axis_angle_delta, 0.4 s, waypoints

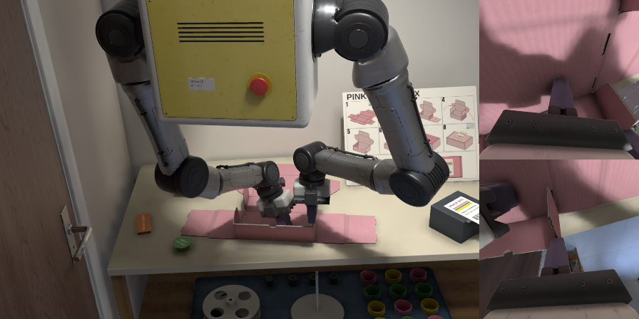R 258 -111 99, -12 -1 -99, 4 -100 0, 0. L 326 -26 15, -7 -37 -93, -19 -91 38, 0. Base. Camera -1072 -281 1028, 85 23 -48, 22 -97 -7

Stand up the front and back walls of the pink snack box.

right position: 3.3 0.1 0.1; rotation: -0.04 1.00 0.08 1.5; gripper: 0.0
left position: -0.3 0.0 -0.9; rotation: 0.59 0.73 -0.34 0.3; gripper: 0.0
base: 0.0 0.0 0.0
